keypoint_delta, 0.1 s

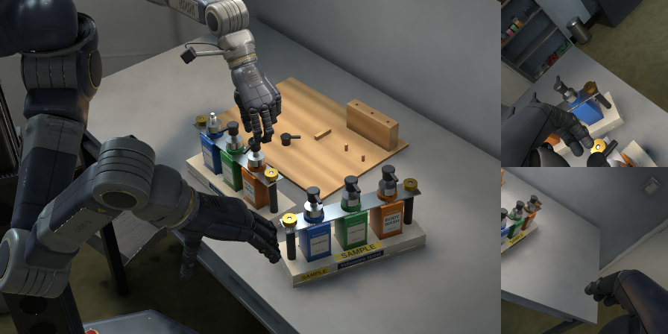R -90 776 763, 0 100 0, 92 0 38, 96, tips 15 -12 123, 21 106 124, 4 106 125, -13 107 122, -28 104 102. L -61 945 1280, 0 100 0, -46 0 89, 35, tips 15 -22 125, 23 -72 125, 6 -71 125, -10 -40 66, -22 -39 60. Base. Camera 1160, -5 63 78, 100 7 0

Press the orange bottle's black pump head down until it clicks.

R500500500 L500486500498500504503500496t500500499i500500500m500499500r500500500l500500500 B500500500
